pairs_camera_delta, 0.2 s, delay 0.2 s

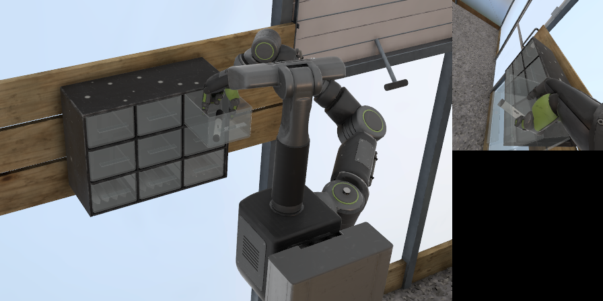R -21 -94 1861, -3 84 54, -99 -10 9, 30, tips 16 19 113, 17 82 113, 7 50 67, -12 46 60, -26 44 55. Camera 2187, 4 -84 -54

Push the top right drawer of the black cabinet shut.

position x=+17 y=-35 z=-45 rotation rx=+2.4 ry=+2.1 rz=+9.6 grip=+2 thumb thumb_x=+0 thumb_y=-2 thumb_z=+0 index index_x=+0 index_y=+2 index_z=+0 middle middle_x=+0 middle_y=+0 middle_z=+3 ring ring_x=+0 ring_y=+0 ring_z=+3 little little_x=+0 little_y=+0 little_z=+2
